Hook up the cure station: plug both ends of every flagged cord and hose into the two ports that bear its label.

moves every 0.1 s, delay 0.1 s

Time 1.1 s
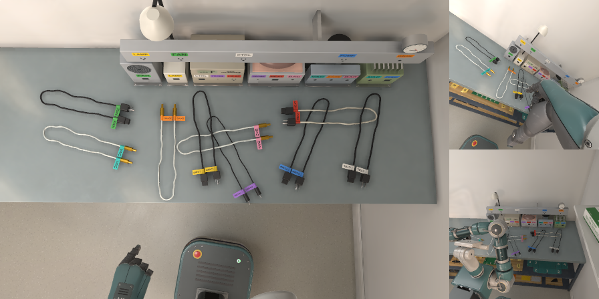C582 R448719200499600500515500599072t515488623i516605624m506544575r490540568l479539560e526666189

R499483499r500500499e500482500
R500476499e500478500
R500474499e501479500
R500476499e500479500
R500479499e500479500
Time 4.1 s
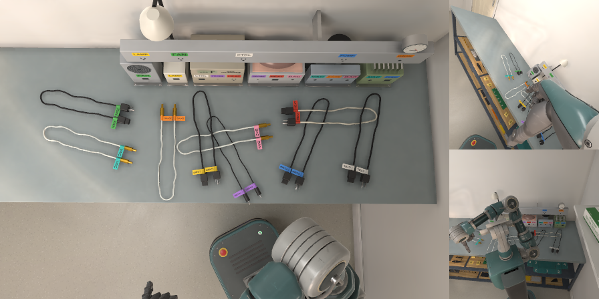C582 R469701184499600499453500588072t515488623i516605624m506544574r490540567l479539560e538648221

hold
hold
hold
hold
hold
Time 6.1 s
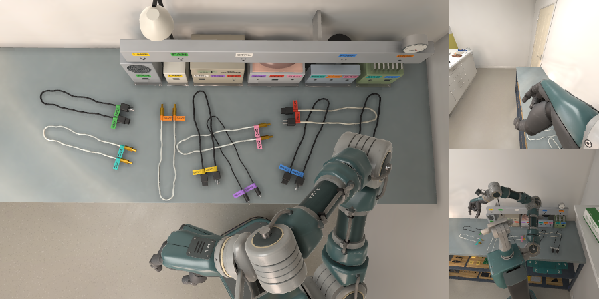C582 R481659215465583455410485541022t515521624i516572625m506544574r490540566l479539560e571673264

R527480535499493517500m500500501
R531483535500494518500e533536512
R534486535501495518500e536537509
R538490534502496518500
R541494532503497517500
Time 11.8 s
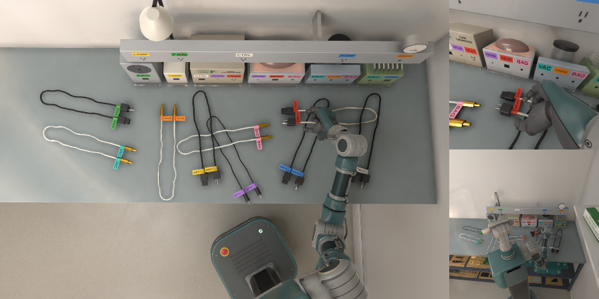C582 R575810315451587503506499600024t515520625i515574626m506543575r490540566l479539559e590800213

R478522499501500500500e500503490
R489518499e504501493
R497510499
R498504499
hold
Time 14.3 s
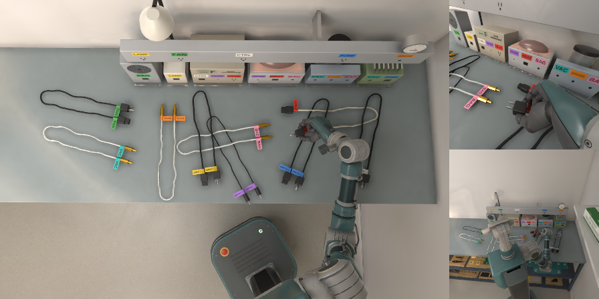C582 R573809303452587491478498598009t515529624i515563625m506544566r490541558l479540553e600799207

R513498472500480500500m500501497r500501498l500501499
R513497472500481500500e517493495
R512498471499481500500
R512499471499481500500r499502499
R512501472500481500500
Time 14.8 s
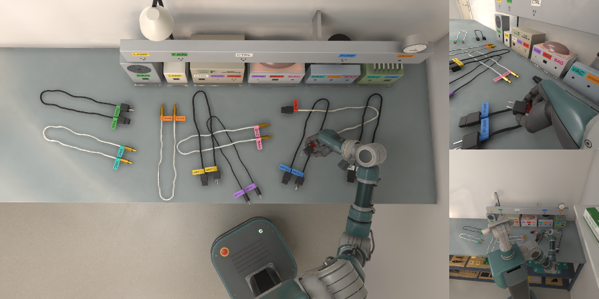C582 R580808287458587475445498584010t515529624i515563625m507545563r490542556l478541551e610795204

R512501471500481500500
R512501471500481500500
R512501471500480500500e527483493
R512502472500480500500e536475491
R512503472499481500500e532476492
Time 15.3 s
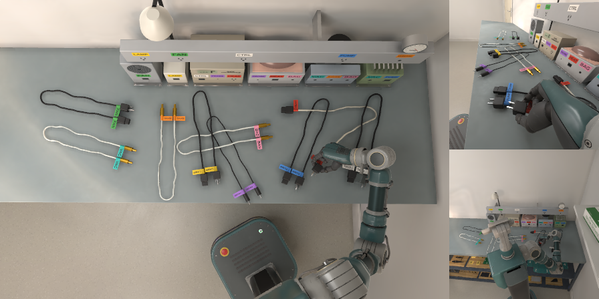C582 R588809272470588462419498559010t515529624i515563625m507545563r490543556l478541551e621789199

R510509473499483500500e526479492
R508516476500485500500e518484493
R505522485500490500500
R501522494
R499514499
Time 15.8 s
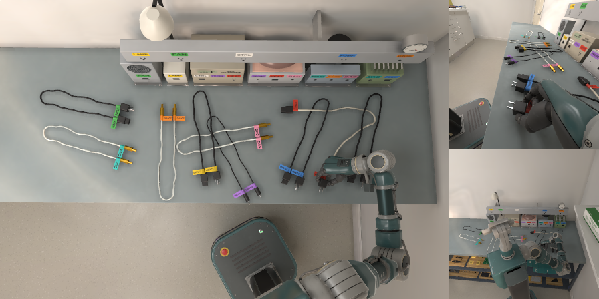C582 R593817260480587455407498536010t515529624i515563625m507545563r490543556l478541551e632780195

Rt503526490i505475490
Rt501509498i502491498
Rt500499500i497500500
Rt502498500i490502499
Rt501498500i496501499
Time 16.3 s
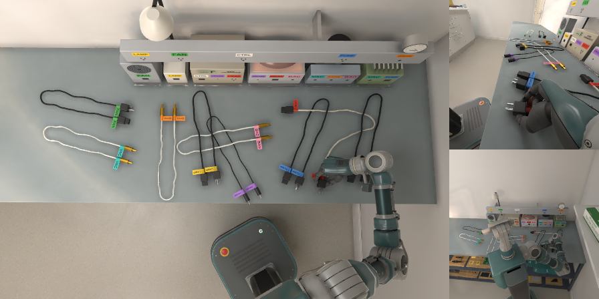C582 R593819260480587455407498537012t515527624i517565626m507545563r490543556l478541551e631781195

Rt501498500i499502500
Rt500495500i499505500m500500502r500499501l500499501
Rt500492500i500509500m500499506r500499502l500499504
Rt500494500i500506500r500498506l500499503
Rt500497500m500500506r500499504l501499506
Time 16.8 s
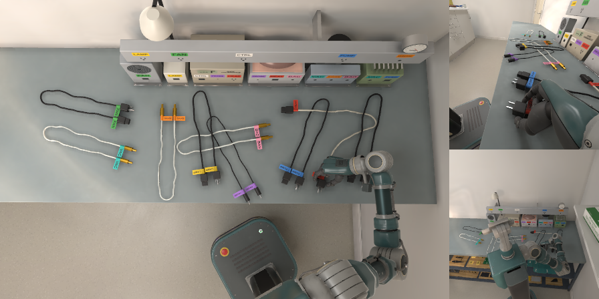C582 R593819260480587455407498537022t515521624i515572625m507544566r490542557l478540553e631781195

Rm500500506r500499507l501499504
Rl501499504
Rr500499503
Rr500500502
Rm500500501
R500498500r500500501
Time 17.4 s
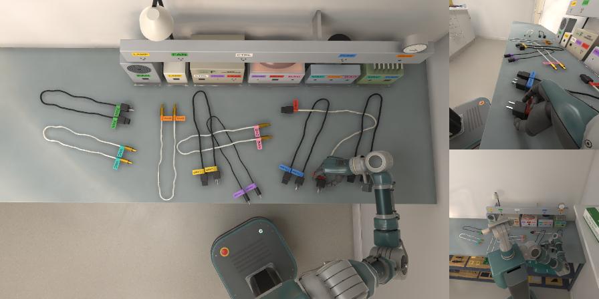C582 R593819260480587455407498537024t515519624i515574626m507544573r490540565l479539559e631781195

R502490505499500500500
R503481512497500501500
R499473520495501501500e511486527
R491471525495502501500e514481532
R477479522497503500500e505489527
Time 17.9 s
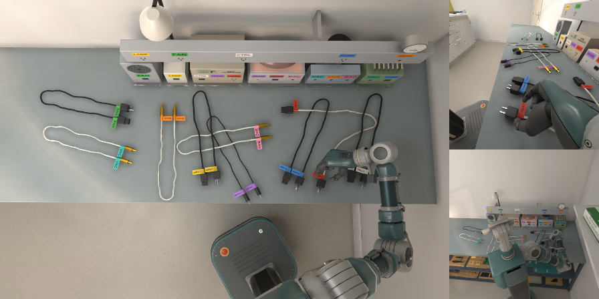C582 R593810267479585451407499538024t515519624i515574626m507544574r490540566l479539559e634778202

R465490517499504499500e495501519
R466498511501504499500e491505512
R475502507502503499500
R486502503501502500500
hold
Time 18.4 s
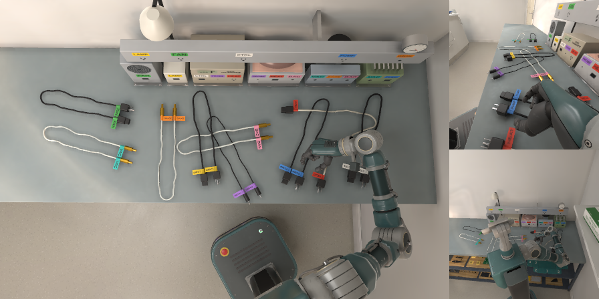C582 R579807275478585452410500543024t515519624i515574626m507544574r490540566l479539559e633776211

hold
hold
hold
R496506490
R492512481501500501500
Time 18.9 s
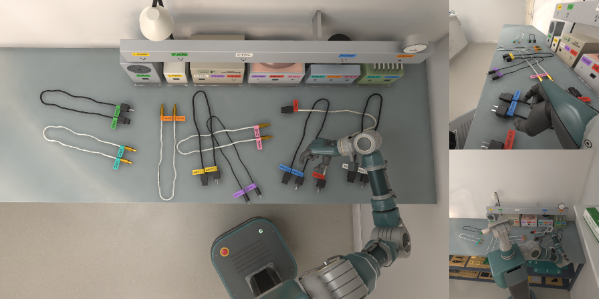C582 R578807274477584452410500543024t515519624i515574626m507544574r490540566l479539559e632777211

R489518474501501501500
R488522473501501501500
R491522480
R495518489
R498512496
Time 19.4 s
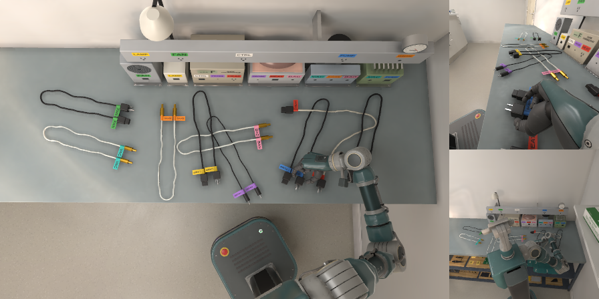C582 R573818263475585453410498544024t515519624i515574626m507544574r490540566l479539559e630781200

hold
hold
Rt500503500i500497500
Rt500505500i500495500
Ri500494500
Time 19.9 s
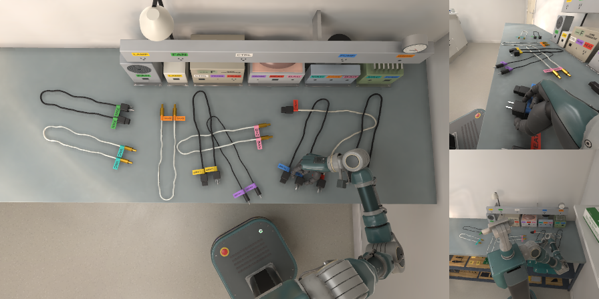C582 R573820263475585453410498544022t515521624i515572626m507544574r490540566l479539559e630782199

Rt500504500i500494500
Rt500504500i500494500
Ri500494500
Rt499504500i500494500
Rt500505499i501493498
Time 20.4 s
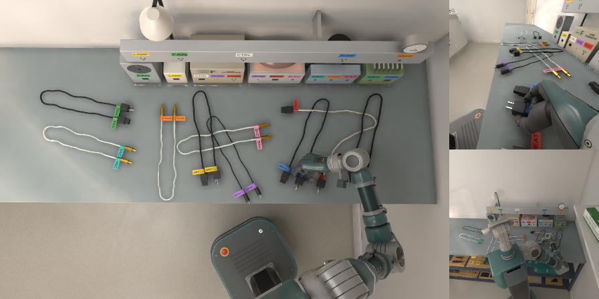C582 R573820263475585453410498544013t515526624i515565626m507544574r490540566l479539559e630782199

Rt501518495i503481493m500500498r500500498l500500498
Rt503530488i505471486m500500497r500500497l501500497
R499498499t504535485i506468484
R500490499t504535485i506468484m500500497r500500497l501501497
R503481498t504534486m500500497r500500497
